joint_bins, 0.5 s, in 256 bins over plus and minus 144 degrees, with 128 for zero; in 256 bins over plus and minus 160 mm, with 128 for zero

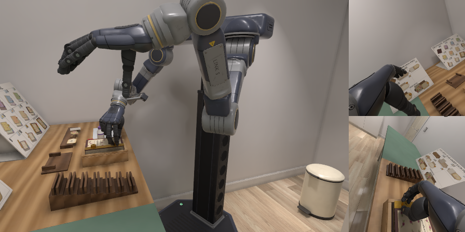R joints 66 42 -100 116 33 -60 14, 429 -85 79, 8 6 -99, 80 59 11, 8, tips 15 35 124, 24 57 125, 6 60 125, -10 42 56, -22 41 51. L joints 19 56 -2 83 57 -93 -23, 599 177 338, 20 -45 -87, -73 52 -44, 96, tips 15 12 123, 21 -106 124, 4 -106 125, -13 -107 122, -28 -104 102. Torso joints 594. Base. Camera 781 568 371, -69 -67 -25, -70 71 2

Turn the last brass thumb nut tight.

126 117 127 130 106 117 145 0 129 129 127 128 127 127 127 127 128 128 128 128 128 128 128 128 128 128 128 128 128 128 255 128 128 128 128 128 128 128 128 128 128 128 128 128 128 128 128 128 128 128
